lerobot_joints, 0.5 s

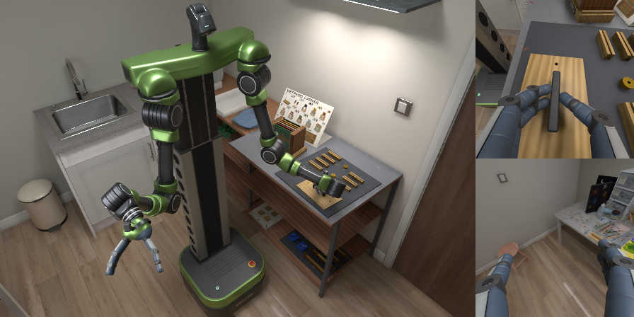R joints 56 10 132 57 -94 77, 473 -558 457, 71 -50 -50, -57 -82 0, 126, tips 0 -75 146, 12 74 147, -12 74 147. L joints 24 10 68 125 93 49, 325 478 53, -70 6 -71, 8 100 0, 12, tips 0 15 145, 12 -13 147, -12 -14 147. Torso joints 740. Base. Camera 1136 -629 1331, -64 45 -63, 60 80 -4
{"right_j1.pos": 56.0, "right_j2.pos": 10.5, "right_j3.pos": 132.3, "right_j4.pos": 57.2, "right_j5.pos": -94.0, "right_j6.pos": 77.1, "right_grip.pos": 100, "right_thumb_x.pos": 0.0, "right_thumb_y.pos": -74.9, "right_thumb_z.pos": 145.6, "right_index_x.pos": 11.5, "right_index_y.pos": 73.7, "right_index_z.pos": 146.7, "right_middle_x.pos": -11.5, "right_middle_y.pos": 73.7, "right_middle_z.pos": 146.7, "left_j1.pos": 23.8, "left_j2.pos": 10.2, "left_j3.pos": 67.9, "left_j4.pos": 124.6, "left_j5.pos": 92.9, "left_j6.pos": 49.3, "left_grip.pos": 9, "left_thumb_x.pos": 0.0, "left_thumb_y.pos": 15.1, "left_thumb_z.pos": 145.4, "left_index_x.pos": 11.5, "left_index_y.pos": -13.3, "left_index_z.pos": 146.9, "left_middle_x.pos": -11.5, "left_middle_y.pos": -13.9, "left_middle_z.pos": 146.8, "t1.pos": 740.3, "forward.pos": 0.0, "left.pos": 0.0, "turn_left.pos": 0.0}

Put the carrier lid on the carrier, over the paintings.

{"right_j1.pos": 56.1, "right_j2.pos": 10.5, "right_j3.pos": 132.3, "right_j4.pos": 57.2, "right_j5.pos": -94.0, "right_j6.pos": 77.1, "right_grip.pos": 100, "right_thumb_x.pos": 0.0, "right_thumb_y.pos": -74.8, "right_thumb_z.pos": 145.6, "right_index_x.pos": 11.5, "right_index_y.pos": 73.6, "right_index_z.pos": 146.7, "right_middle_x.pos": -11.5, "right_middle_y.pos": 73.6, "right_middle_z.pos": 146.7, "left_j1.pos": 23.7, "left_j2.pos": 9.3, "left_j3.pos": 72.4, "left_j4.pos": 124.4, "left_j5.pos": 94.9, "left_j6.pos": 46.4, "left_grip.pos": 0, "left_thumb_x.pos": 0.0, "left_thumb_y.pos": -19.0, "left_thumb_z.pos": 125.9, "left_index_x.pos": 11.5, "left_index_y.pos": 9.9, "left_index_z.pos": 134.2, "left_middle_x.pos": -11.5, "left_middle_y.pos": 14.0, "left_middle_z.pos": 133.1, "t1.pos": 740.3, "forward.pos": 0.0, "left.pos": 0.0, "turn_left.pos": 0.0}
